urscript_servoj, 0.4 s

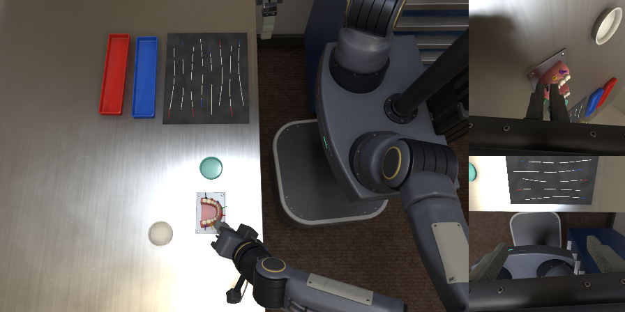R joints -53 7 -23 91 -15 93 30, 355 -130 292, 0 0 -100, 0 -100 0, 110. L joints 75 46 70 107 -34 38 -119, 483 267 40, 38 -56 -74, 74 -29 61, 7. Torso joints 473. Camera 461 345 860, -3 -29 -96, -99 10 0
servoj([-0.9230, 0.1175, -0.4064, 1.5870, -0.2568, 1.6218, 0.5240]) # right
rq_move(0) # right
servoj([1.3009, 0.8099, 1.2139, 1.8694, -0.5892, 0.6668, -2.0803]) # left
rq_move(238) # left
set_torso([0.473])

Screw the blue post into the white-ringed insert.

servoj([-0.9235, 0.1176, -0.4062, 1.5871, -0.2575, 1.6222, 0.5250]) # right
servoj([1.2406, 0.7700, 1.0954, 1.8113, -0.3441, 0.7055, -1.6563]) # left
rq_move(235) # left
